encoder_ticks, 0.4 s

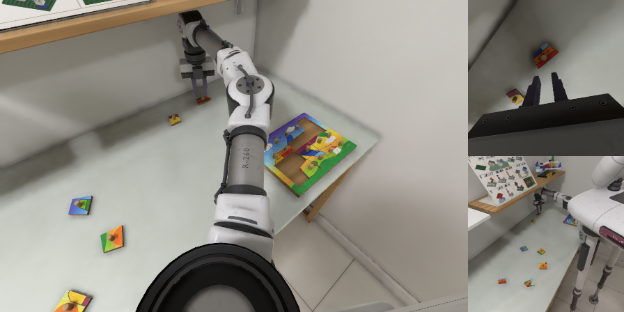R joints 23 99 -92 44 98 -95 21, 927 -11 64, 0 0 -100, 0 -100 0, 23. Torso joints 480. Base. Camera 245 -14 507, 62 -11 -77, -18 -98 0
2312,3171,997,2553,3161,970,2289,23,480,0,0,2048

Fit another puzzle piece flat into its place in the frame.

2312,3170,997,2552,3161,970,2289,23,480,22,-64,2091
